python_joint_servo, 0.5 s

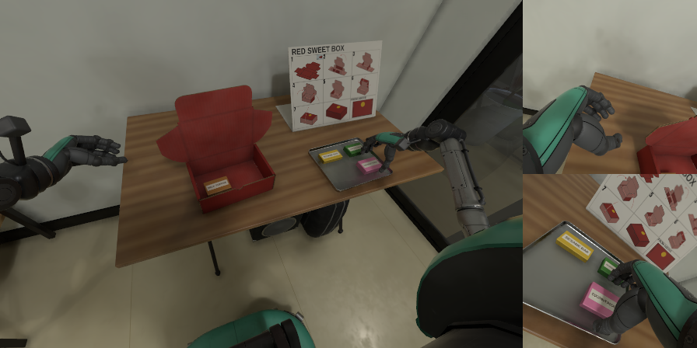R joints 12 41 28 79 54 -69 -32, 476 -577 750, 1 1 -100, 100 2 1, 74, tips 15 2 125, 21 91 126, 4 91 125, -13 92 122, -28 93 108. L joints 23 38 -15 110 44 -48 65, 592 162 873, 28 -76 -59, -93 -36 2, 36, tips 15 -21 124, 21 -72 125, 4 -72 125, -12 -73 122, -28 -75 109. Torso joints 203. Base. Head -20 41. Camera 154 -28 1245, 58 -25 -77, -33 -94 6
right.servo_j([0.206, 0.711, 0.496, 1.382, 0.946, -1.198, -0.558])
right.gripper.move(0.074)
right.move_thumb(0.015, 0.002, 0.125)
right.move_index(0.021, 0.091, 0.126)
right.move_middle(0.004, 0.091, 0.125)
right.move_ring(-0.013, 0.092, 0.122)
right.move_little(-0.028, 0.093, 0.108)
left.servo_j([0.396, 0.666, -0.256, 1.918, 0.771, -0.830, 1.133])
left.gripper.move(0.036)
left.move_thumb(0.015, -0.021, 0.124)
left.move_index(0.021, -0.072, 0.125)
left.move_middle(0.004, -0.072, 0.125)
left.move_ring(-0.012, -0.073, 0.122)
left.move_little(-0.028, -0.075, 0.109)
torso.move(0.203)
base.move(0.000, 0.000, 0.000)
head.move(-0.341, 0.722)

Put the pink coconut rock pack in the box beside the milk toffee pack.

right.servo_j([0.202, 0.695, 0.485, 1.367, 0.936, -1.164, -0.575])
right.gripper.move(0.067)
right.move_thumb(0.015, 0.006, 0.125)
right.move_index(0.021, 0.087, 0.126)
right.move_middle(0.004, 0.086, 0.125)
right.move_ring(-0.013, 0.088, 0.122)
right.move_little(-0.028, 0.085, 0.109)
left.move_thumb(0.015, -0.022, 0.124)
left.move_index(0.021, -0.072, 0.126)
